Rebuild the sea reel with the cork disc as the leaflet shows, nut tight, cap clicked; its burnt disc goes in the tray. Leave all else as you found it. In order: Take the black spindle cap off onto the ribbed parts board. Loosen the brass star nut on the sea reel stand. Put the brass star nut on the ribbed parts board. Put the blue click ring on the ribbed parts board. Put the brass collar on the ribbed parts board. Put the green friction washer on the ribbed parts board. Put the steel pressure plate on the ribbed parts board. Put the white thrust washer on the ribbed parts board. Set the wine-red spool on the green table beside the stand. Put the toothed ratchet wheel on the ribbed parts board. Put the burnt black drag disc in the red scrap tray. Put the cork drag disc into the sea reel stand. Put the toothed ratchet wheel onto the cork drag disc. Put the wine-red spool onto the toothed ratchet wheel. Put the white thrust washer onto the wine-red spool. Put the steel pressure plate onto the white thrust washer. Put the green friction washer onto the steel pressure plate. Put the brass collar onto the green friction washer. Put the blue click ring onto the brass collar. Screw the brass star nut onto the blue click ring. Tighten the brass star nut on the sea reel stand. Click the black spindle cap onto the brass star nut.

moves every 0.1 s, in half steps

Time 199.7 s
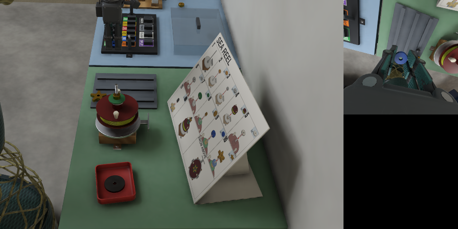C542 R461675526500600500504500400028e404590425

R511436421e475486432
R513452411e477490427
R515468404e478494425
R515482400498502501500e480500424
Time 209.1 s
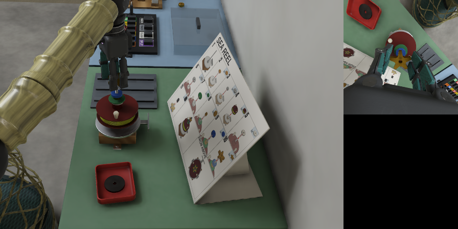C542 R467669469500600500453500589050e419636361

hold
hold
hold
R498504501
R498508501
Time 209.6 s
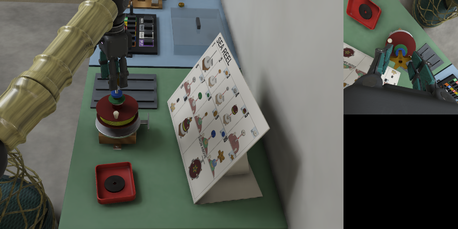C542 R467669469500600500454500589050e419636361

R500512500
R500512500
R498510501
R498510501
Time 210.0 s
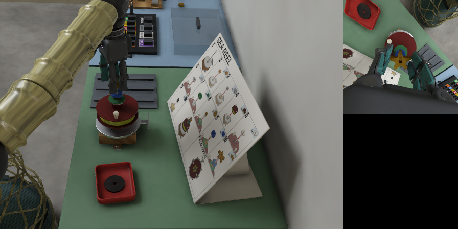C542 R467672469500600500454500589050e419636361

R500510500
R500510500
R500510500
R499512503
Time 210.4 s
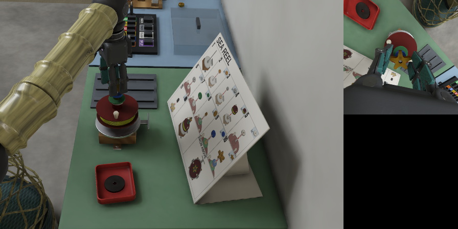C542 R467674469500600500454500589050e420637360

R499512503
R500510500
R500508500
hold
